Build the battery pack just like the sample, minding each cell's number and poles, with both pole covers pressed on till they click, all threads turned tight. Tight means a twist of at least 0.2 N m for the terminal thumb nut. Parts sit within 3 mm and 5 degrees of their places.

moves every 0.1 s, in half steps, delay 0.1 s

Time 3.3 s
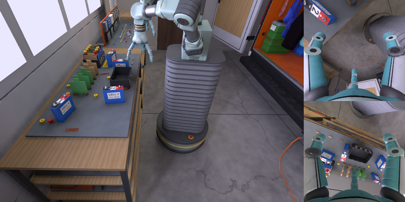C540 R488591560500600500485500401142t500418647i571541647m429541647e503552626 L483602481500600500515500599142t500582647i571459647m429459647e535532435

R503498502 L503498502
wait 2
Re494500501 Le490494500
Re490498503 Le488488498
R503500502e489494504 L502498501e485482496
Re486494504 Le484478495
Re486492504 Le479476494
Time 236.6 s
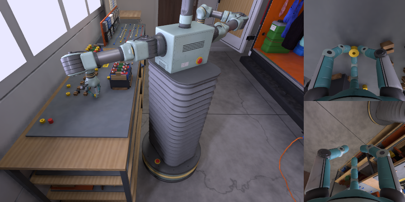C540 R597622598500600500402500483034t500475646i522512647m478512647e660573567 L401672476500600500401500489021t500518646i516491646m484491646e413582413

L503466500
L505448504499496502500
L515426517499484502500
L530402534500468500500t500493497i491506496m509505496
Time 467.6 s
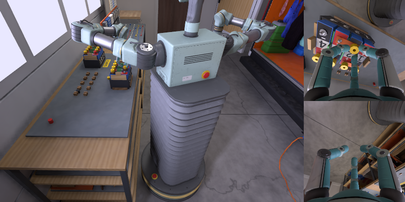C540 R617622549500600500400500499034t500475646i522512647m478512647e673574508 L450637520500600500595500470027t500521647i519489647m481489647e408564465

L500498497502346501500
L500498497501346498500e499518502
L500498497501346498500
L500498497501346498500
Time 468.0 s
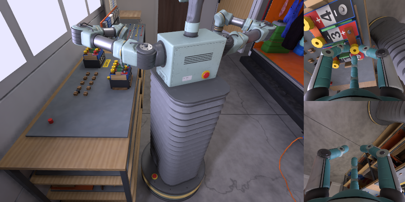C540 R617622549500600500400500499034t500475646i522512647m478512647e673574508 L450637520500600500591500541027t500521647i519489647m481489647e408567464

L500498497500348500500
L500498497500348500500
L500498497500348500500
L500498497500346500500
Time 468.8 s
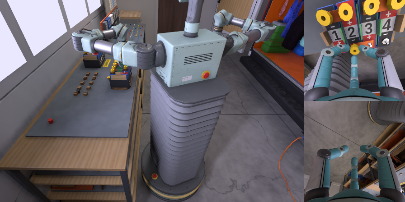C540 R617622549500600500400500499034t500475646i522512647m478512647e673574508 L450637520500600500451500587027t500521647i519489647m481489647e407575464

L500498497500346500500
L500498497501348498500
L498498499501348498500
L500498497500348500500
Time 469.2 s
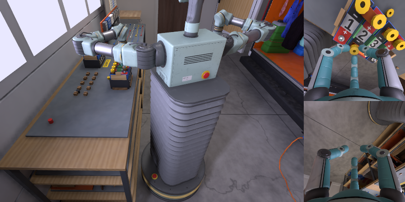C540 R617622549500600500400500499034t500475646i522512647m478512647e673574508 L450637520500600500401500512027t500521647i519489647m481489647e407580464

L500498497500346500500
L500498497500346500500
L500502497500354500500
L500510497500368500500
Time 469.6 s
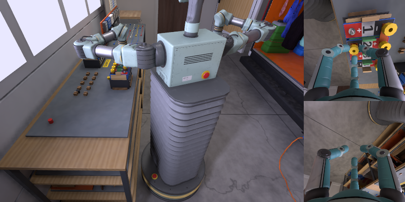C540 R617622549500600500400500499034t500475646i522512647m478512647e673574508 L450637519500600500418500443027t500521647i519489647m481489647e407586464

L500514497500398500500
L500510497500436500500
hold
hold
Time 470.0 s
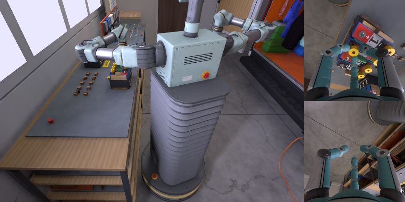C540 R617622549500600500400500499034t500475646i522512647m478512647e673574508 L450639519500600500451500413027t500521647i519489647m481489647e408590464

hold
hold
Lt500496500m504502500
Lt500495500
Lt500495500m502501500
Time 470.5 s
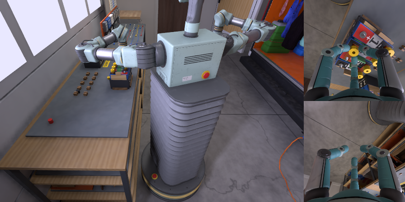C540 R617622549500600500400500499034t500475646i522512647m478512647e673574508 L450639519500600500451500413025t500519647i519489647m482490647e408590464

Lm500500499
Lt500497498i495502498m505503497
Lt500494497i491505496m510506495
L500498500500506500500
L500498500500532500500
L500498497500566500500i492503497m508505497
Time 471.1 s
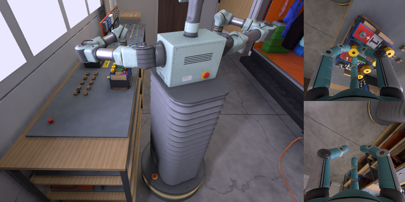C540 R617622549500600500400500499034t500475646i522512647m478512647e673574508 L450639519500600499450499413022t500517646i518490646m483490646e408590465

L500498497501604498500
L500498497500630500500
L500498497500646500500
L500498497500652500500i494505497m510503496
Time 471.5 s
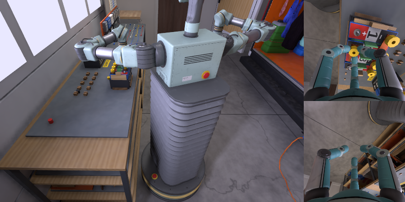C540 R617622549500600500400500499034t500475646i522512647m478512647e673574508 L450639519500600500413500452022t500517646i517489646m482491647e407586464

L500498497500654500500
L500498497500654500500t500493497i494506497m512503495
L500498497500654500500t500494497i494505497m511503496
Re496498505 L501498496500654500500e500464503
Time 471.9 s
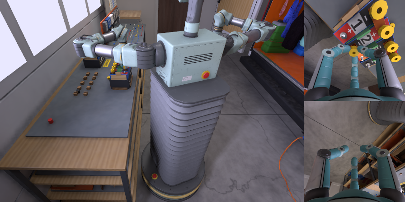C540 R617622549500600500400500499034t500475646i522512647m478512647e673574508 L450639520500600500409500542022t500517646i517490646m483491647e407581464

L501498496500656500500t500493496i492505496m512504495
L499498494500656500500t500492496m513504495
L499498494500656500500t500491496i491506496m513504494
L499498494499654502500
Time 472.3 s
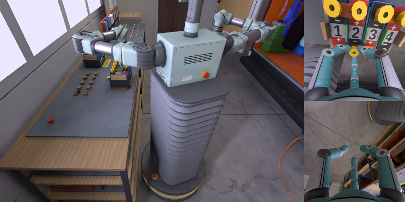C540 R617622549500600500400500499034t500475646i522512647m478512647e673574508 L450639520500600500461500592021t500517646i517491646m483491646e407575464

L499498494499654502500
L498498496499654502500i491505496
L497498495500654500500
L497498495500654500500
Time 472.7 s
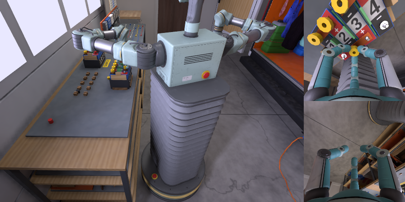C540 R617622549500600500400500499034t500475646i522512647m478512647e673574508 L451639520500600500552500586021t500517646i517491646m483491646e408571465

L497498495500654500500
L497498495499656502500
L497498495499656502500
L495498496499656502500
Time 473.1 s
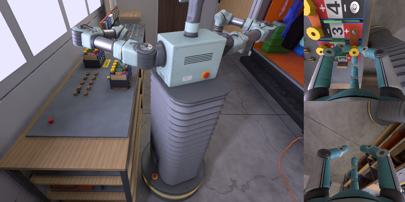C540 R617622549500600500400500499034t500475646i522512647m478512647e673574508 L451639520500600500596500529021t500518646i518491646m484491646e408567465

L495498496500654500500
L497498498500654500500
L497498498500654500500
L497498498499652502500m511504496
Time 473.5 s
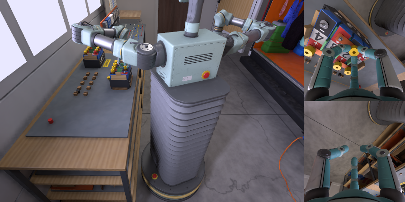C540 R617622549500600500400500499034t500475646i522512647m478512647e673574508 L451639519500600500585500448021t500517646i518491646m484491646e409564465

L497498498499640502500
L497498498500622500500i489504495m511505495e508476506
L497498498500584500500
Lt500493497i491504496m509505496
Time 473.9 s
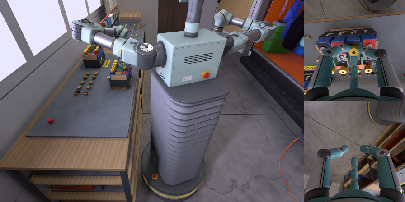C540 R617622549500600500400500499034t500475646i522512647m478512647e673574508 L450639519500600500528500404021t500517646i518491646m484490647e410560465

Lt500492496i490505495m510505495
L498498499500506500500t500491496i489505495m511505495
hold
hold
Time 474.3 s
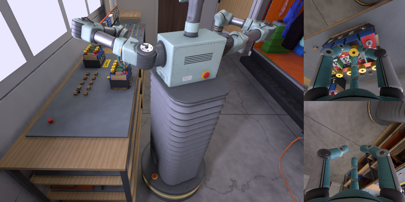C540 R617622549500600500400500499034t500475646i522512647m478512647e673574508 L450639519500600500514500401021t500517646i518491646m484491647e410560465

hold
Lt500496498i494503498m506503498
Lt500499500i499500500m501500500
Lt500502500i501499500m499499500
Li502499500m498499500
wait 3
L500496497i498501500
L500492497500498500500
L500486497500494500500
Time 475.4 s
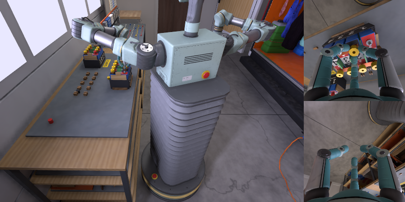C540 R617622549500600500400500499034t500475646i522512647m478512647e673574508 L450639520500600500514500401026t500519646i520490647m482490647e410560465

L500484497500474500500
L500486497500444500500i498501499
L498492496500410500500
L498496496500380500500t500501500
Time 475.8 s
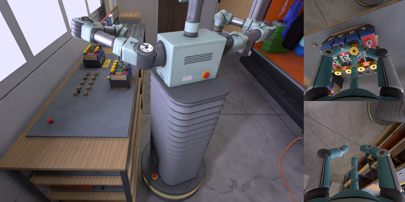C540 R617622549500600500400500499034t500475646i522512647m478512647e673574508 L450637520500600500531500405025t500519646i518491646m482490647e410559465

L498498496500362500500t500502500i500499500
L500498497503352500500
L500498497502348501500
L500498497502348501500
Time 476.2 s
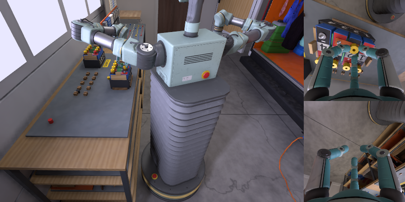C540 R617622549500600500400500499034t500475646i522512647m478512647e673574508 L450637519500600500586500450026t500521646i518490646m482490647e409563465

L500498497501346498500
L498498499501346498500
L500498497501346498500
L500498497500346500500
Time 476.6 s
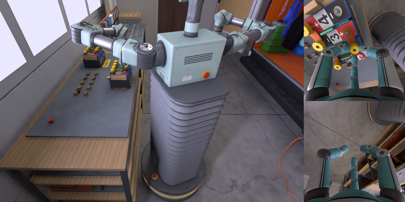C540 R617622549500600500400500499034t500475646i522512647m478512647e673574508 L450637519500600500595500530026t500521646i518490646m482490647e408567464

L500498497500348500500
L501498498500348500500
L500498497500346500500
L500498497500346500500
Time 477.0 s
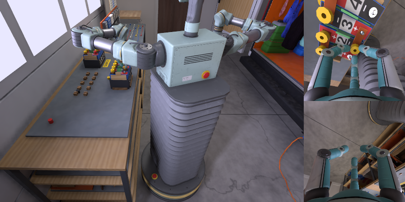C540 R617622549500600500400500499034t500475646i522512647m478512647e673574508 L450637519500600500542500591026t500521646i518490646m482490647e407571464

L500498497502346501500e499522502
L500498497502346501500
L500498497500346500500
L500498497501346498500
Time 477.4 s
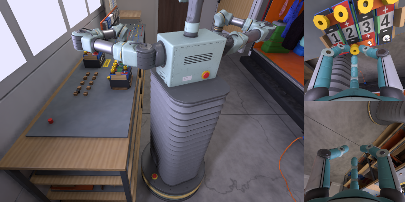C540 R617622549500600500400500499034t500475646i522512647m478512647e673574508 L450637519500600500461500592026t500521646i518490646m482490647e407575464

L498498499501346498500
L498498499500348500500
L500498497500348500500
L500498497500346500500
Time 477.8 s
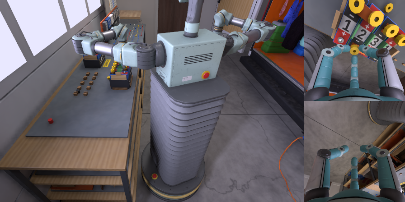C540 R617622549500600500400500499034t500475646i522512647m478512647e673574508 L450637519500600500406500533026t500521646i518490646m482490647e407580464

L500498497500346500500
L500498497500346500500
L500504497500354500500
L500510497500368500500
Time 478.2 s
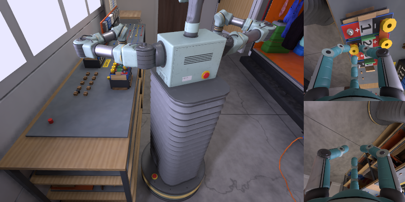C540 R617622549500600500400500499034t500475646i522512647m478512647e673574508 L450637519500600500412500452026t500521646i518490646m481490647e407585464

L500514497500398500500e503524502
L501510498500436500500e502516501
hold
Li500499500
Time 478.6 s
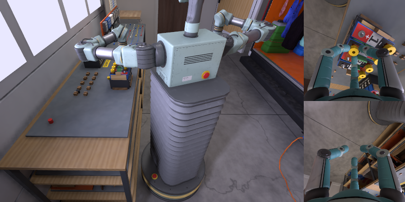C540 R617622549500600500400500499034t500475646i522512647m478512647e673574508 L450639519500600500449500414027t500521646i519490646m481489647e408588464

hold
hold
Lt500497500i497502500m504502499
Lt500496500i496502500m505503499
Lt500496500
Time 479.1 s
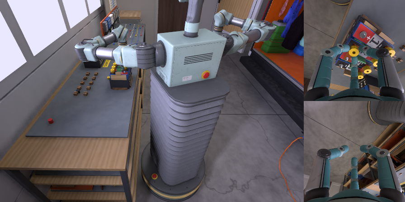C540 R617622549500600500400500499034t500475646i522512647m478512647e673574508 L450639520500600500451500413025t500520646i518489647m482490647e408588464

Lt500496500i501500500m500500499
Lt500498499i496502498m505502498
Lt500495498i491505496m509505496
L500498497502506501500t500493496i487507494m513507494
L500498497500534500500i488507494
L500498497500568500500
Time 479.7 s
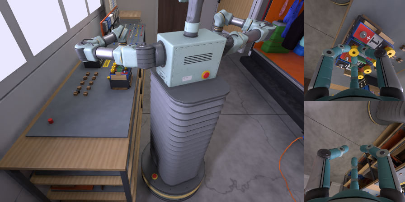C540 R617622549500600500400500499034t500475646i522512647m478512647e673574508 L450639520500600500450500414021t500517646i517490646m483491647e408588464

L498496496500604500500t500493497
L498496496500630500500i490507495
L498496496500646500500
L498498496500652500500
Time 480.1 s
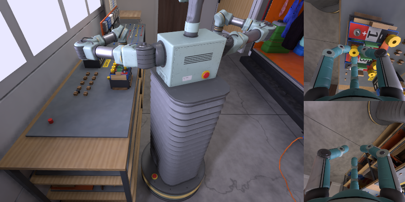C540 R617622549500600500400500499034t500475646i522512647m478512647e673574508 L450639520500600500412500453021t500517646i516490646m483491647e407584464

L498496496500654500500
L498498496500654500500
L498498496500656500500
L498498496500656500500
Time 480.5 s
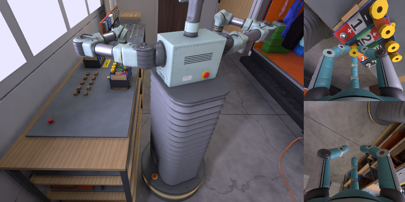C540 R617622549500600500400500499034t500475646i522512647m478512647e673574508 L450639520500600500406500533021t500518646i516490646m483491647e407579464

L498496496500656500500
L498498496500656500500i491507495m513504494
L498496496500654500500
L498498496500654500500
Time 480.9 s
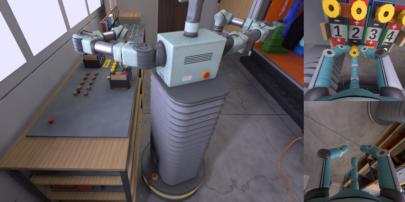C540 R617622549500600500400500499034t500475646i522512647m478512647e673574508 L450639520500600500463500593021t500518646i516490646m483492646e407575464

L498498496499654502500
L498496496499656502500
L498496496500656500500
L498498496500656500500e505470504
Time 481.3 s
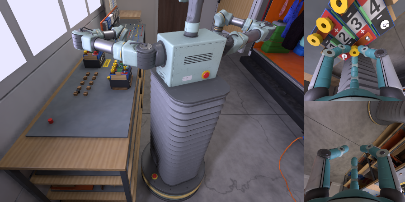C540 R617622549500600500400500499034t500475646i522512647m478512647e673574508 L450640520500600500544500590021t500518646i516491646m483492646e408571464

L498498496500656500500
L498498496500656500500
L498496496500656500500
L497496498500656500500
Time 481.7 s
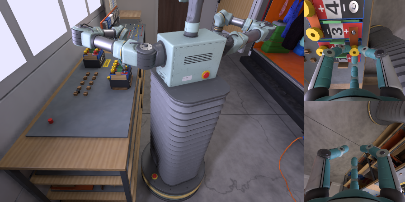C540 R617622549500600500400500499034t500475646i522512647m478512647e673574508 L450640520500600500596500527021t500518646i517491646m484491646e408566465

L497496498500656500500
L497498498500656500500t500491496m511504495
L498498496500654500500
L500496497500652500500
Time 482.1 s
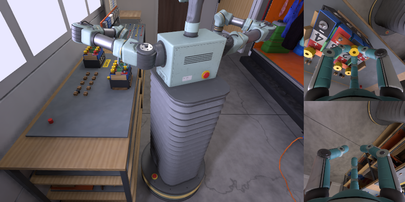C540 R617622549500600500400500499034t500475646i522512647m478512647e673574508 L450640519500600500584500446021t500518646i517491646m484491646e409563465

L500496497500642500500
L498496499500622500500m510506495
L498496499502584501500t500494497i491506496m508505496
L500496497502546501500t500495498i493505497m507504497
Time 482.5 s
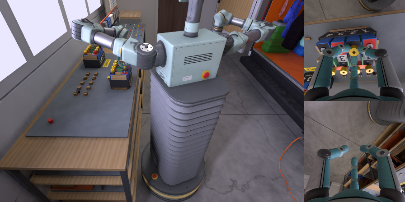C540 R617622549500600500400500499034t500475646i522512647m478512647e673574508 L450640520500600500525500403021t500518646i517491646m484490646e410561465

hold
L498496496500506500500
hold
hold
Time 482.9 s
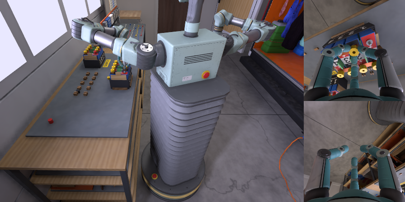C540 R617622549500600500400500499034t500475646i522512647m478512647e673574508 L450640520500600500512500401022t500518646i518491647m484491646e410560465

hold
Lt500497499i496502499m504502499
Lt500501500i499500500m500501500
Lt500502500i501499500m499499500
L500498497i501499500m499499500
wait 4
L500494497500498500500
L500486497500494500500
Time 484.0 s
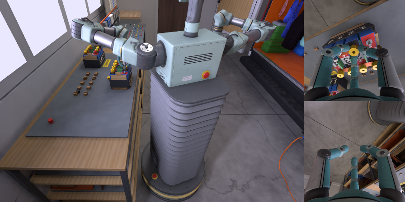C540 R617622549500600500400500499034t500475646i522512647m478512647e673574508 L450639519500600500512500401026t500520646i519489647m482489647e410560465

L500484497500474500500
L500486497500444500500
L500492497500410500500i500501499m499500499e500504503
L500496497500380500500t500501500e499510502
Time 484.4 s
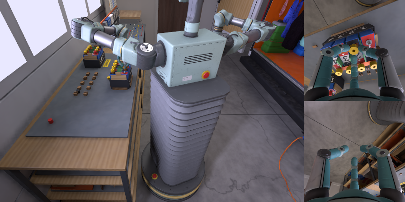C540 R617622549500600500400500499034t500475646i522512647m478512647e673574508 L450638519500600500528500404026t500520646i519489647m482489647e409560465

L498498499500360500500i499500500m499500500
L498498499500350500500
L500498497502348501500
L500498497502346501500
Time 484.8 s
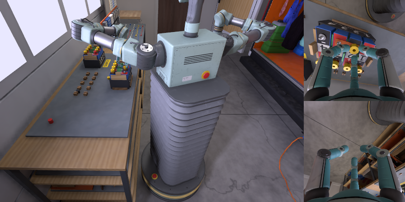C540 R617622549500600500400500499034t500475646i522512647m478512647e673574508 L450638520500600499585500448027t500521646i519489647m481489647e409562465

L500498497503346500500
L500498497501344498500
L500498497501344498500
L500498497500346500500
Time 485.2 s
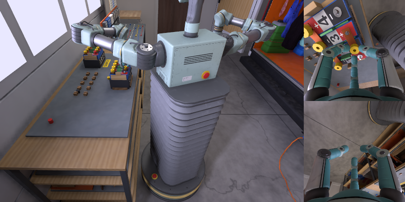C540 R617622549500600500400500499034t500475646i522512647m478512647e673574508 L450637519500600500596500529027t500521646i518489647m481489647e408566464

L500498497500346500500
L500498497500346500500e497518500
L500498497502344501500
L500498497500344500500
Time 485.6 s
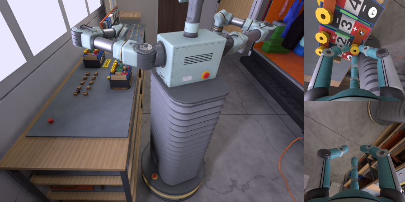C540 R617622549500600500400500499034t500475646i522512647m478512647e673574508 L450638519500600500543500590027t500521646i518489647m481489647e407570464

L500498497500346500500
L500498497501346498500
L498498499502346501500
L500498497502344501500
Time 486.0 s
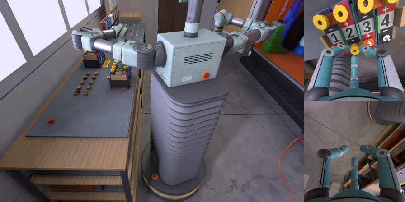C540 R617622549500600500400500499034t500475646i522512647m478512647e673574508 L450637519500600500461500592027t500521646i518489647m481489647e407574464

L500502497500352500500
L500510497501366498500
L498512499501396498500
L500510497500436500500
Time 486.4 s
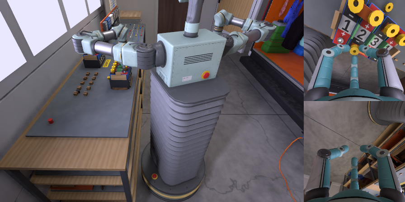C540 R617622549500600500400500499034t500475646i522512647m478512647e673574508 L450638519500600500407500538027t500521646i518489647m481489647e407579464

L500504497
hold
hold
hold
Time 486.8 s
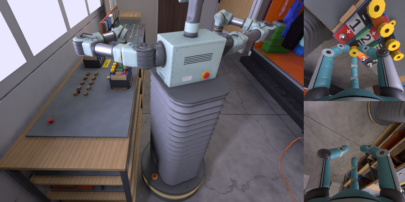C540 R617622549500600500400500499034t500475646i522512647m478512647e673574508 L450639519500600500402500518027t500521646i518489647m481489647e407580464

Lt500497501i496503500m504502500
Lt500496501i495503500m505503500
Lt500495500i495503500m502501500
Lt500498499i497501499m503502499
Lt500491495i488507493m512507493
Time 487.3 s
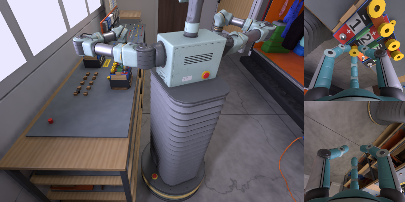C540 R617622549500600500400500499034t500475646i522512647m478512647e673574508 L450639519500600500402500519022t500519647i516491648m482490648e407580464

Lt500484492i480512487m521512488
L500498497500504500500t500485492i481511488
L500498497500528500500t500486493m519511489
L500496497500560500500
L500496497500594500500
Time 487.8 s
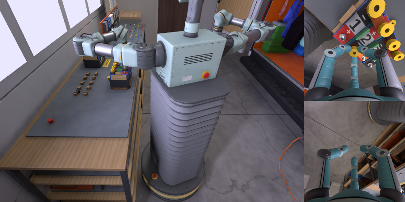C540 R617622549500600500400500499034t500475646i522512647m478512647e673574508 L450640519500600500403500525020t500517646i515492646m483490647e407580464

L500496497500618500500i482509490
L500496497500630500500
L500496497500636500500
L500498497500638500500i482510489m521511488
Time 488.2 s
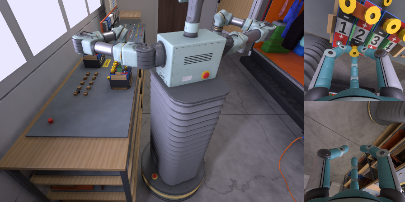C540 R617622549500600500400500499034t500475646i522512647m478512647e673574508 L450640520500600500436500576020t500517646i514492646m483491647e407576464

L500498497500638500500t500485492i480511488m522511487
L501496496500638500500t500483492i479511487m524512486
L501496496500638500500t500481490i477512485m525513484e507470508
L501496496500638500500i476513484m527514483
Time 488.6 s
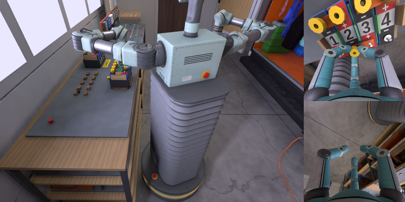C540 R617622549500600500400500499034t500475646i522512647m478512647e673574508 L450640520500600500505500600019t500517646i514492646m483491647e407572464

L501496496500640500500t500480489m526514483
L499496494500640500500
L499496494499640502500i475512484
L499496494499638502500
